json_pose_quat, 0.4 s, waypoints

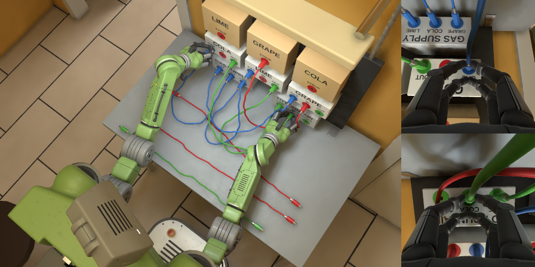R 779 -98 85, 94 0 -33, 0 100 0, 10, tips 18 -10 144, 18 16 145, -18 4 142, -18 -4 142. L 766 298 211, 80 -1 -60, 2 100 0, 4, tips 19 10 146, 18 -10 146, -18 -5 145, -18 6 145. Base. Camera 131 -306 1571, 24 28 -93, 60 -79 -9
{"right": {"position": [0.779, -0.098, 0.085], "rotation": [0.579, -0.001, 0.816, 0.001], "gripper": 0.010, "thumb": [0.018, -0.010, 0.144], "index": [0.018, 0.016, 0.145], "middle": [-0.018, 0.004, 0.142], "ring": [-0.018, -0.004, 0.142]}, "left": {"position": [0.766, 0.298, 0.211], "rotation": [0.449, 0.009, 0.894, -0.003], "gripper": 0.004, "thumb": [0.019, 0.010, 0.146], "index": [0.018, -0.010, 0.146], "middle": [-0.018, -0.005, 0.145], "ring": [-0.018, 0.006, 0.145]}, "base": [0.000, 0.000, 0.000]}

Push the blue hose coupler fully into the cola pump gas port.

{"right": {"position": [0.775, -0.097, 0.082], "rotation": [0.575, 0.000, 0.818, 0.001], "gripper": 0.000, "thumb": [0.018, 0.029, 0.114], "index": [0.018, -0.039, 0.096], "middle": [-0.018, -0.041, 0.098], "ring": [-0.018, 0.041, 0.099]}, "left": {"position": [0.784, 0.300, 0.213], "rotation": [0.453, 0.023, 0.891, -0.012], "gripper": 0.000, "thumb": [0.018, -0.008, 0.137], "index": [0.018, 0.020, 0.130], "middle": [-0.018, 0.020, 0.130], "ring": [-0.018, -0.020, 0.130]}, "base": [0.000, 0.000, 0.001]}
